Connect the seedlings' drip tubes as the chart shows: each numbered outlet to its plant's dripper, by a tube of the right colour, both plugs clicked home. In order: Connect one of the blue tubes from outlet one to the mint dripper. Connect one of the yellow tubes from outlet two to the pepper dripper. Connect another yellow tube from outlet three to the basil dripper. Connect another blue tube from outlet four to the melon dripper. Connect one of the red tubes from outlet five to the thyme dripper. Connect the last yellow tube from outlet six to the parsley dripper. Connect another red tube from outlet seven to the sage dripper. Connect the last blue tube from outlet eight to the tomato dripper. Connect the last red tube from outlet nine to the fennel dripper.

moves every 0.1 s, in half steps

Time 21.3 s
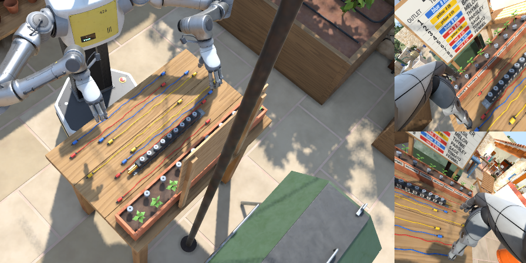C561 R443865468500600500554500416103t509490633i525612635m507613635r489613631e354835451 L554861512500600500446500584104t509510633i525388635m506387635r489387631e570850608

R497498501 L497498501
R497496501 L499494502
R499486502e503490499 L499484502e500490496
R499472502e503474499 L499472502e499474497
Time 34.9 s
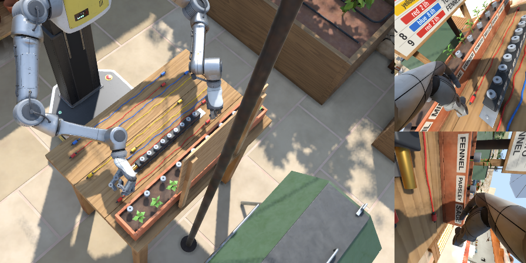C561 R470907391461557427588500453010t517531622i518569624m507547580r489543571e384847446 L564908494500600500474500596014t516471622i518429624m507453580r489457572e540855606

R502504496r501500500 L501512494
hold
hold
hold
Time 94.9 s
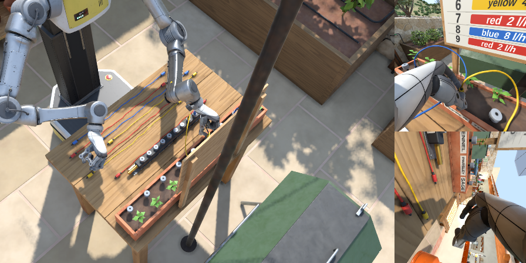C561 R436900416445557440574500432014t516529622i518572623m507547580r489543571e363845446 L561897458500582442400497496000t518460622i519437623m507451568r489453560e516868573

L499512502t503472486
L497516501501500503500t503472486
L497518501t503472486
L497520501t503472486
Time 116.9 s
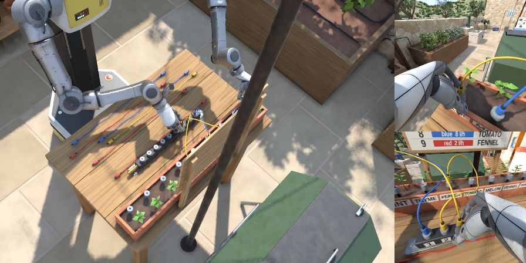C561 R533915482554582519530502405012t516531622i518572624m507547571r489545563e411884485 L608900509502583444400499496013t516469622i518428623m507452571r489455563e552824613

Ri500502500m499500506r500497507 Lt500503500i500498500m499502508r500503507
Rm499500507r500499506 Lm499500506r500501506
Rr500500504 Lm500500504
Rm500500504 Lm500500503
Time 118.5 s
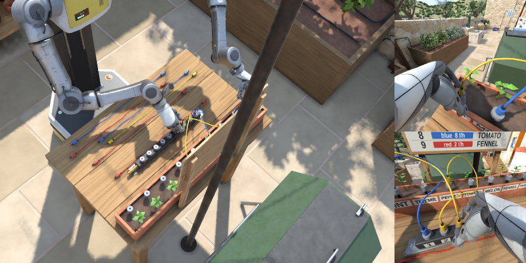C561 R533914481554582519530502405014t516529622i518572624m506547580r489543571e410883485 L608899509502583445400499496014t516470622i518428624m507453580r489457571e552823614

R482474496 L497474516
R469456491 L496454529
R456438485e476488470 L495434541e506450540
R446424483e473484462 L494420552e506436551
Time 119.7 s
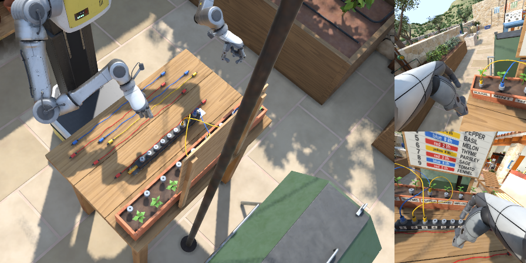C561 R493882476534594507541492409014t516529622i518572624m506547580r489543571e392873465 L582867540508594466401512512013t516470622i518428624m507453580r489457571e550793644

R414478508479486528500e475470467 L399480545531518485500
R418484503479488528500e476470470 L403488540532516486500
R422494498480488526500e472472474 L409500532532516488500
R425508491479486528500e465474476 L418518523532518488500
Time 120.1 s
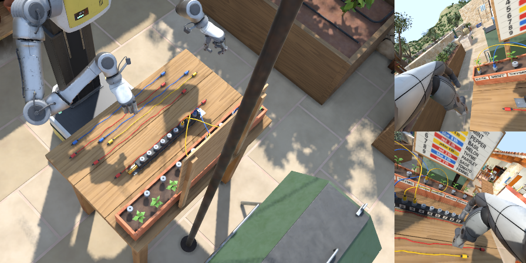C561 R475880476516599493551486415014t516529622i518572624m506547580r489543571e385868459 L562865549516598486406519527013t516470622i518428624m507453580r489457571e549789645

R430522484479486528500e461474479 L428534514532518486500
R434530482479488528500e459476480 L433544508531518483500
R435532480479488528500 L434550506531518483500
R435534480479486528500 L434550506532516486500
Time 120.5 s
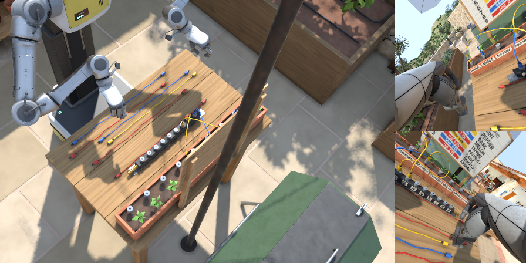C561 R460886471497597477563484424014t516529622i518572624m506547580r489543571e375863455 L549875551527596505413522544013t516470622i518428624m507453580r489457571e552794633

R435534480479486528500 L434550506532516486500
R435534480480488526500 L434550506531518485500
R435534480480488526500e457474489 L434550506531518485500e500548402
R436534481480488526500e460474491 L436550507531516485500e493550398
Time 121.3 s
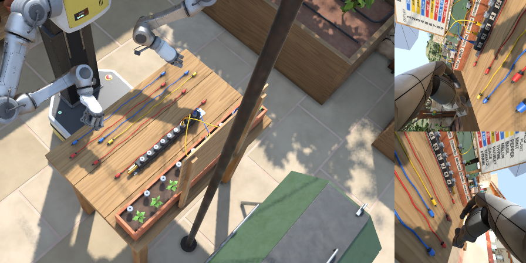C561 R431901461470578444582490443014t516529622i518572624m506547580r489543571e356853451 L522897555553577535433513573013t516470622i518428624m507453580r489457571e549815589

R435536480480488526500 L438550507531516485500e414486324
R436536481480488526500 L441548509529514484500e407504349
R438532481481488524500 L443544510528514486500e403522378
R451526487483490519500 L452536509525512489500e420526414
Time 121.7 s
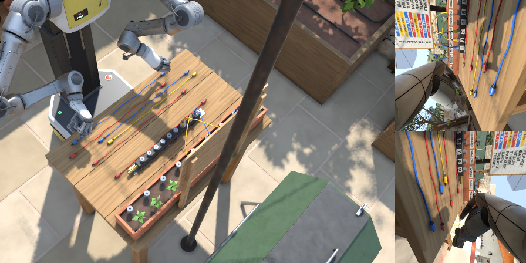C561 R417908455464562430588498452014t516529622i518572624m506547580r489543571e348850452 L510907557566562543444504582013t516470622i518428624m507453580r489457571e529816556

R466516494488494512500 L465526509517508492500e443522446
R481508498494496508500 L482516507508504497500e470512474
Le491500491
hold
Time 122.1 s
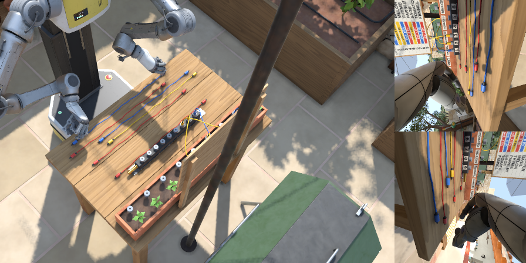C561 R413910454463557427589500454014t516529622i518572624m506547580r489543571e346849452 L507910558569557544446501584013t516470622i518428624m507453580r489457571e521820548

hold
hold
hold
L501500503
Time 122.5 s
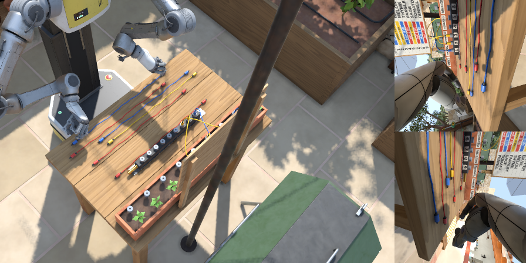C561 R413910454462557427589500454014t516529622i518572624m506547580r489543571e346849452 L507910558569557544446501584013t516470622i518428624m507453580r489457571e521820548

R503498503 L503502503
L502502505
R502498505
R500498504
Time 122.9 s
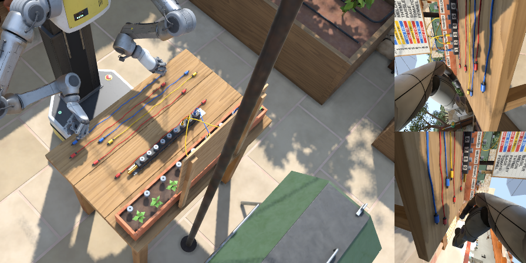C561 R414910454462557427589500454014t516529622i518572624m506547580r489543571e347849452 L507910558569558544446501584013t516470622i518428624m507453580r489457571e521820548

hold
R499500502t500501500i500498500 L499500502t500498500i500502500
R499508502t500502500 L499510502i500502499
R500520500t501508498i501492497m500500498r500500498 L501522503t501493498i501507497m500500498r500500498
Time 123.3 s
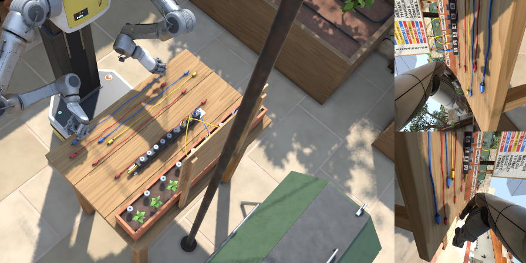C561 R414912454462557427589500454012t516531622i518571624m506547580r489543571e347850452 L507912558569557544446501584011t517469622i518430623m507453580r489457571e521821548

R502536501t500501500i500499500m500500501r500500501 L501538503t500499500i500501500m500499500r500500501
R502550501500502500500t500505499i501495499m500500499r500500499 L501550503502500501500m500500501r500500501
R499552502t499497501i499502501m500500502r500500501 L501550503e486534498
R499546502 L501546503e486530498
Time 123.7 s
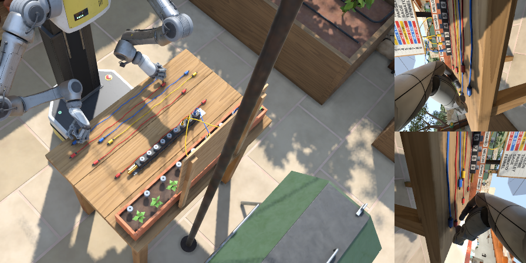C561 R414922454462557428588500453007t517534622i518568623m507547580r489543571e348855455 L507922558569557545446500584010t517468622i518430623m507453580r489457571e519828549

R499534502i499503501 L501536503t500501500
R499522502 L499524502
R501514503 L499514502
R501506503 L498508504
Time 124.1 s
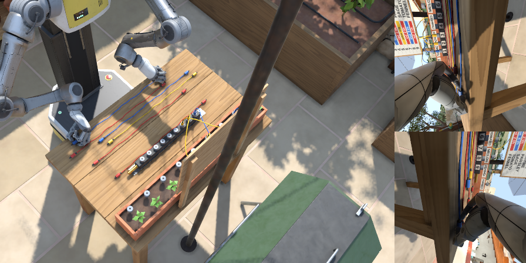C561 R414927454462557427588500453010t517531622i518570623m507547581r489543571e348858456 L507927558569557545446500584010t517468622i518430623m507453580r489457571e518833549

R501502503 L500504504
hold
hold
Rt500503500i500497500 L501504503500500500500t500497500i500503500
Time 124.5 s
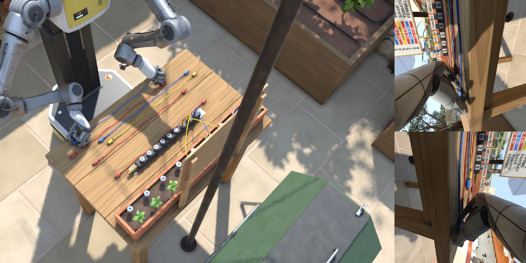C561 R414927454462557427588500453010t517531622i518570623m507547581r489543571e348858456 L507927558569557544446500584011t517468622i518430623m507453580r489457571e518833549

Rt501505500i501496500 Lt501495500i501504500
Ri501495500
Rt501505500 Lt501495500i501505500
Rt501505500i501495500 Lt501495500
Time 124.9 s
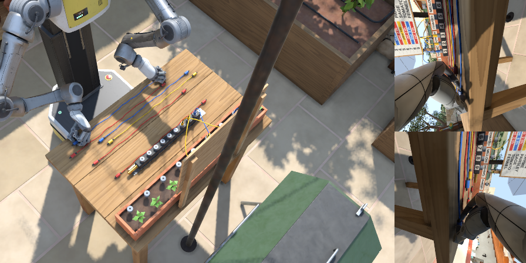C561 R414927454462557427588499453004t517536622i518568624m507547580r489543571e348858456 L507927558569557544446501584008t517466623i518431624m507453580r489457571e517833549

Rt501505500i501494500 Lt501495500i501505500
Rt501505500 Lt501494500i501506500
Rt501505500i501493499
Rt500501499i501496498 Lt501494499i501507499
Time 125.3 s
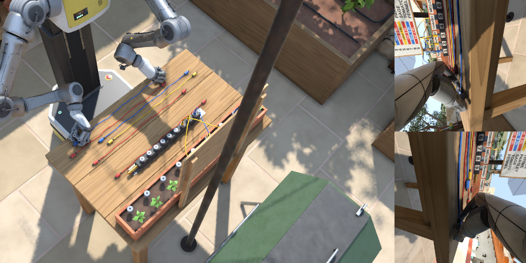C561 R414927454462557427588499453001t518540623i518567625m507547580r489543571e348858456 L507927558569557544446501584004t517463623i518433625m507454580r489457571e517833549

Rt501511495i503486493m500500498r500500499 Lt501493499i501507499
Rt502521490i505477487m500500496r500500497 Li501507499
Rt503528486i506472483 Lt500498499i500503498
Rt503528486i505475485m500500497r500500497 Lt501488495i502513493m500499498r500500498
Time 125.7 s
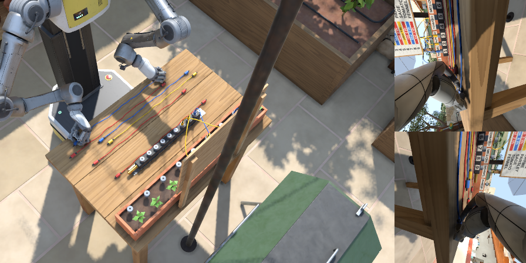C561 R414927454462557427588500453000t518540622i519564623m507547577r489543568e348858456 L507927558569557544446501584002t518462623i518434625m507453580r489457571e517833549

Rt503528486m500500497r500500497 Lt503478490i505522487m500500497r500500497
Rt503528486i505475485m500500497r500500497 Lt504470485i506527483m500500496r500500497
Rt503528486m500500497r500501497 Lt503471485i505524485m500500497r500500497
Rt503528485m500500497r500501497 Lt503471486i505524486m500500497r500500497
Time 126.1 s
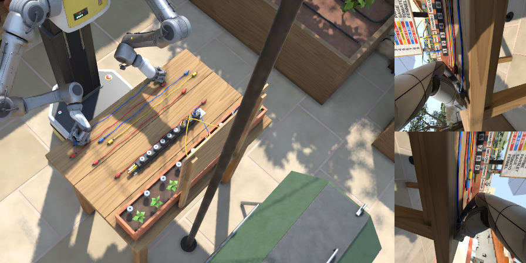C561 R414927454462557427588500453000t518541622i519564623m507547573r489544564e348858456 L508927558569557544446500584000t518461622i519438622m507453576r489456567e518833549

Rt503527486m500500497r500501497 Lt504471486m500500497r500500497
Rt503527486m500500497r500501497 Lt504471486m500500497r500500497
Rt503527486m500501497 Lt504471486m500500497r500499497
Rt503527486r500501498 Lt504471486m500500497r500499497
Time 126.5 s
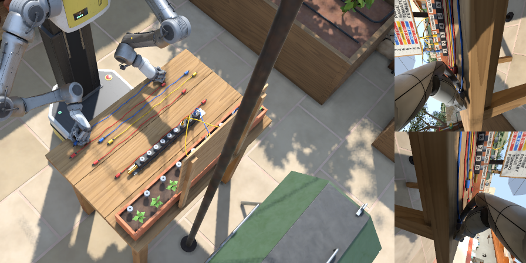C561 R414927454462557427588500453000t518541622i519564623m507547569r489545561e348858456 L507927558569557544446500584000t518461622i519438623m507453572r489456563e518833549

Rt503528486m500501499r500501499 Lt504471485m500500497r500499497
R499500502t503528485m500501499 L499502502t504471485m500499497r500499498
R498494504t504528485r500501500e505494493 L499494502t504471485
R500484504t504528485 L499484502t504471485m500499498r500498499
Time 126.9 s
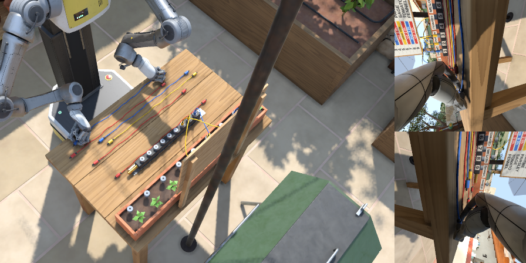C561 R414926454462558428589500453000t518541622i519564623m507548568r489547560e349857456 L507926558569557544446500584000t518461622i519438623m507452568r489455561e518832549

R502472505t503526487i504477487 L497474501t503473486i504522487m500499499
R501468507t502521490i503482491m500501499r500500499 L496468500t503478490i503517491m500499498r500499498
R502466505t502515493i502487494m500501498r500501498 L498466499t502483493i502512495r500499498
R501472503t502513494i501489495m500500499r500500499 L499474502t502486494i501510496r500500499e501476494
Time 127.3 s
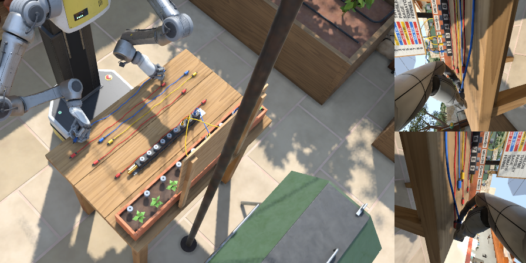C561 R415920455462558428589500454000t518541622i520564624m507549566r489547559e348855455 L507920557569557544446500584000t518460623i521437623m507451566r489453559e519828549

R501486503t502513494 L499488502t502486494
Rm500500501r500500501 Lt502486494m500500501r500500501
hold
hold
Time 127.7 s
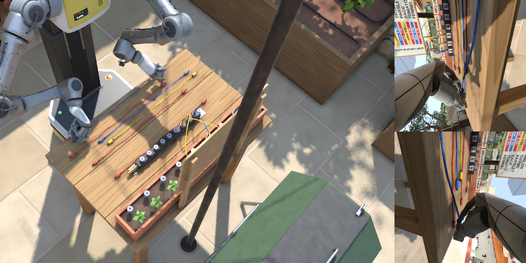C561 R415919455462557428588500453000t518541622i520564624m507549567r489547560e348854454 L507919557569557544446500584000t518460622i520437624m507451567r489453560e519826548

R509490500502502496500 L509492500495498502500
R519478497506504492500 L519480496490496507500
R536464494514508484500 L535466491484492512500
R548454491518510479500e512478483 L547454488476488515500
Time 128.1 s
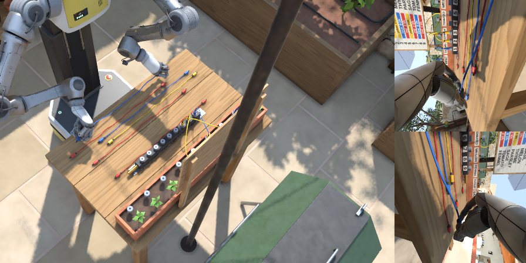C561 R420914453464566434586496449000t518541622i520564624m507549567r489547560e349853453 L512914555563565542442504581000t518460623i520437624m507451567r489453560e524820551

R556446488519512476500e515474480 L553448484472486518500
R558442487520512474500e514474482 L557444484470486518500
R558442488521512472500e514474484 L557442484470486518500t503485493i501513494
R558442488521512472500e514476484 L555444485470486519500i500512494e571438612
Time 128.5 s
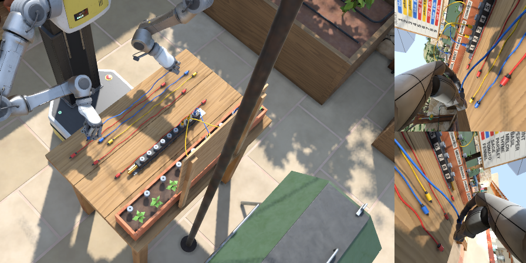C561 R434903451473582449579489440000t518541622i520564624m507549567r489547560e352847449 L524902550549581532432513573000t518460622i520437624m507451567r489453560e537801565

R557442486521514472500e515478487 L557444486470486519500t503486494i501511495e575462642
R558442487521514472500e516478488 L560446487470486518500t503484493i502512494e563476650
R558442487521512472500 L558446487470486518500t504481491i503515493e547486646
R557444486520512474500t504515493i501488495 L559446485470486519500t504479490i503518491e534494646
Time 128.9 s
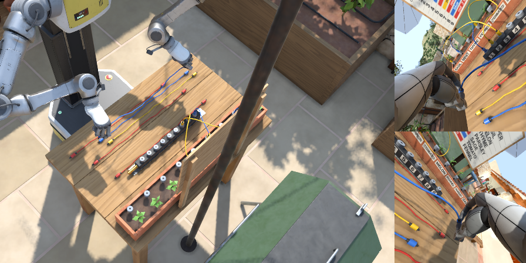C561 R447891448486593466570485430000t518541622i520564624m507549567r489547560e355842446 L536891546534593517423517561000t518460622i519437624m507451567r489453560e551795596

R557448486518512473500t503514494i500489496 L563448482470486519500t505476488i504520489e521502636
R563452486519512471500i501489496 L571450479470486518500t504474486i503523487e509496613
R567462486520512474500 L578456473471486516500t505472484i504525484e501480581
R575472485519512476500t504517492i503486493m500499501 L585462466471486516500t505472484i505524485e497478560
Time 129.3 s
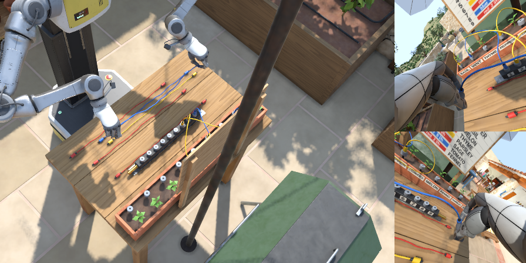C561 R462882445502598482560484421000t518541622i519565624m507549567r489547560e361841445 L551881540520598500414518549000t518460622i519437623m507451567r489453560e553792620

R579476485518512475500t504519491i503483492 L592464460470488518500t505472484e495486550
R581476485518512473500t504522489i503481490 L595466459470488518500t505472484e496492538
R580476487518512473500t505524487i504478488 L594466461473486516500e498496523
R578478486518512475500t505527486i503476486 L592464460473486516500e500502511
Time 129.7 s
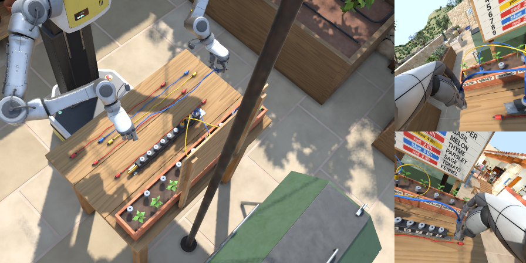C561 R481877443519598495549487414000t518541622i520564624m507548568r489547560e371844445 L572874530508598481408514536000t518460622i519437623m507451567r489453560e552789629

R579480485518510475500t505527485i503474485 L593466458471486516500e501508503
R579480485518510475500i505475485 L593468458471486516500e502510490
R577484490518512475500t505528484 L588470458474488515500e504512482
R575490498517512477500 L580472459474488515500e504514476
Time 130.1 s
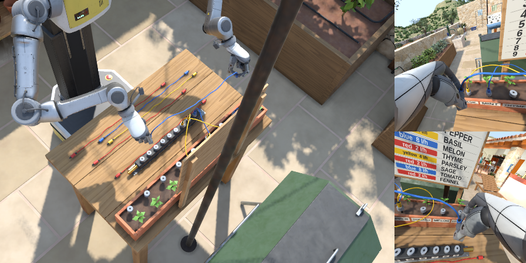C561 R500873440536593507540492409000t518541622i519564624m507548568r489547560e383848446 L591866520499593463404509525000t518460622i519437623m507451567r489453560e552789628

R567506517513510480500 L552482462477488512500
R555526538510508483500 L524494465483490510500
R547546558508506486500 L497504468486492507500
R543558571507504490500e542556543 L478512471489494506500t505474486i504522488
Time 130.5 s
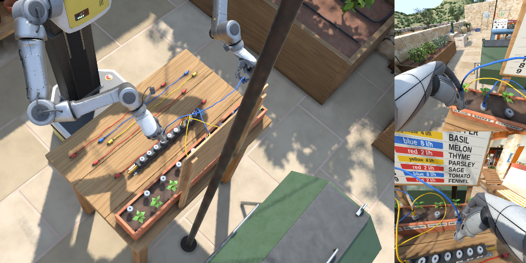C561 R513880450546588513534496406000t518541622i519564624m507548568r489547560e393857453 L595866512495587451402504518000t518460622i519437623m507451567r489453560e553793624

R539562579504504491500e541554546 L469514471491496505500t505476488i504520490
R539564579504504491500t505524487i504480489m500501499e538554552 L469514471491496505500t504481491i502515493m500500499r500500499
R538564576506504492500t504518491i502485493m500501498r500500499e537552554 L469512471489496504500t504486493i502510496
R536562573506504492500t504514493i502490496e535548555 L472512474491496505500t504486493
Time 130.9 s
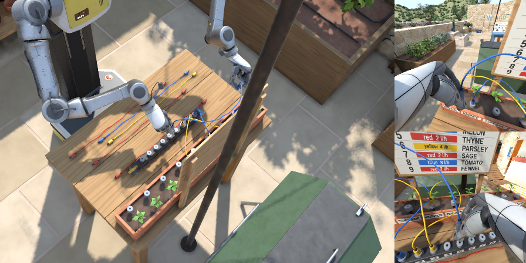C561 R522894467552584515531498405000t518541622i518564624m507549567r489547559e401869463 L589869505493583445401502515000t518460622i519436624m507451566r489453559e554798621

R527558558505502493500t504514493e525540548 L477510479494496504500t504486494m500500501r500500501
R518554539502502495500t504514493m500500501r500500501e516530538 L482506486495498502500
R506550520
R501542507501500498500t504513494 L493498497
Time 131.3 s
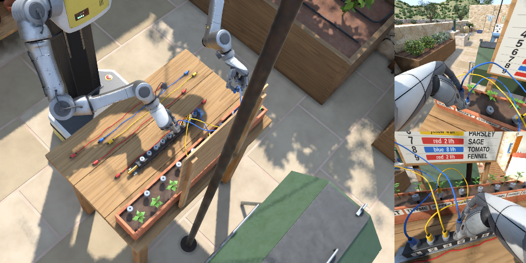C561 R526906474554583516530499405000t518541622i519565624m507549567r489547560e405876472 L587870503493582443401500513000t518460622i519436624m507451567r489453560e554801619

R497530501t504514494
R496520500t504514494
R496508498t504514494
Rt504514493
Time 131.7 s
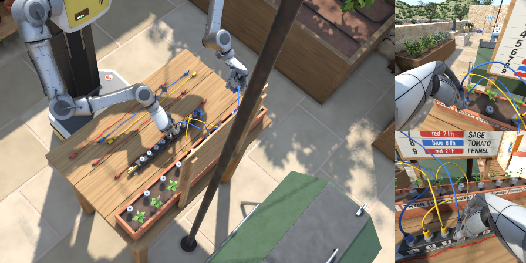C561 R526910474554582516530499405000t518541622i519565624m507549567r489547560e404878474 L587870502493582443401500514000t518460622i519436624m507451567r489453560e554801619

Rt504514493
Rt504514493
R497498501t504514494
Rt504514494
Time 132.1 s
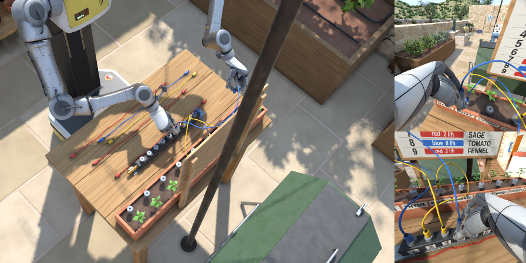C561 R526910474554582516530499405000t518541622i519565624m507549567r489547560e404878474 L587870502493582443401500514000t518460622i519436624m507451567r489453560e554801619

R496498500t504514494 L496496500
Rt504514493
Rt504514493 L496496498t504486493
Rt504514493
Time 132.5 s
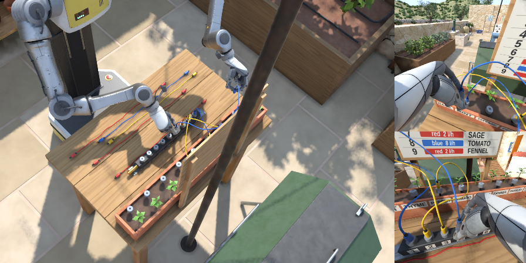C561 R526910474554582516530499405000t518541622i519565624m507549567r489547560e403878474 L587870502493582443401500514000t518460622i519436624m507451567r489453560e554801619

Rt504514494
Rt504514494
R497500501t504514494
R497502501t504514493
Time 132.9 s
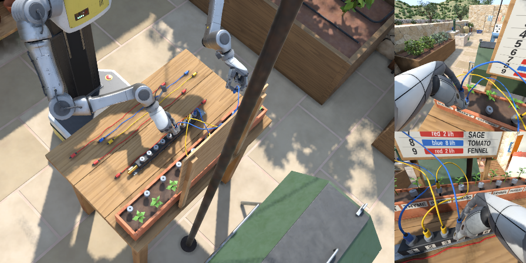C561 R526910474554582516530499405000t518541622i519565624m507549567r489547560e403878474 L587870502493582443401500514000t518460622i519436624m507451567r489453560e554801619

R497506501t504514493
R497508501t504514493
R497508501t504514494 Lt504486494
R498508499t504514494 Lt504486494
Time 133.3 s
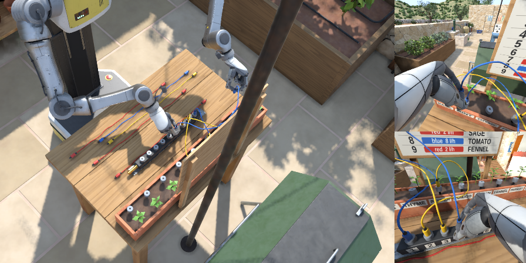C561 R526912474554582516530499405000t518542622i519565624m507549567r489547560e403879475 L587870502493582443401500514000t518460622i519436624m507451567r489453560e554801619

Rt505515493i502487495 Lt504485494
Rt505518491i503484493 Lt504485493
R497504501t505520489i503482491 Lt504485493
Rt505523488i503479490 Lt504485493
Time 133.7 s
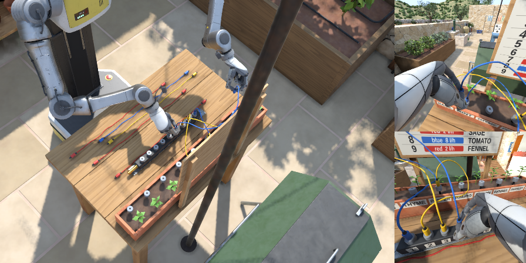C561 R526912474554582516530499405000t518542621i519565624m507549567r489547560e403879475 L587870502493582443401500514000t518460622i519436624m507451567r489453560e554801619

Rt506525486i504477488 Lt504486493
Rt506528484i505475486 Lt504485493
Lt504485493
Lt504485493
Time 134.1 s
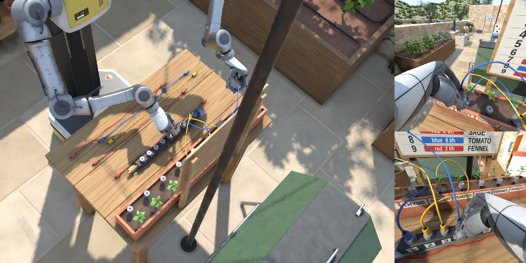C561 R526912474554582516530499405000t518542621i518565624m507549567r489547560e403879475 L587870502493582443401500514000t518460622i519436624m507451567r489453560e554801619

Lt504486493
Lt504486493
Lt504485493
R496506498501500498500 Lt504485493
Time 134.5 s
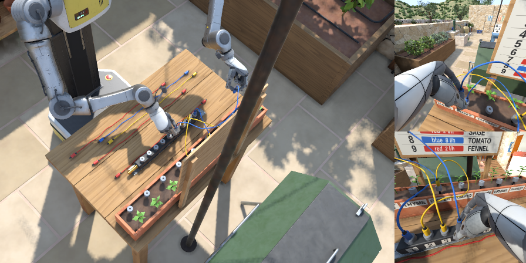C561 R526912474555582516530499405000t518542621i518565624m507549567r489547560e403879475 L587870502493582443401500514000t518460622i519436624m507451567r489453560e554801619

R498508499 Lt504485493
R498512499 Lt504485493
R498514499 Lt504485493
R498516499 Lt504485493
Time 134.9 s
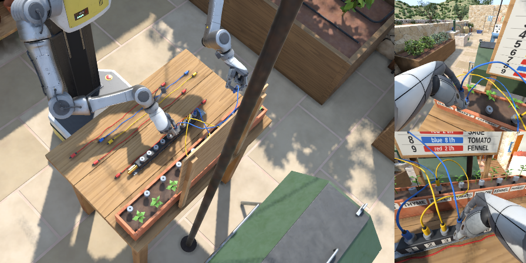C561 R526913474555582516530498405000t518542621i519565624m507549567r489547560e403880475 L586870502493582443401501514000t518460622i519436624m507451567r489453560e554801619

R500518500e504500500 Lt504485493
R500520500 Lt504485493
R500518500 Lt504485493
Rt503526487i506473483 Lt504485493
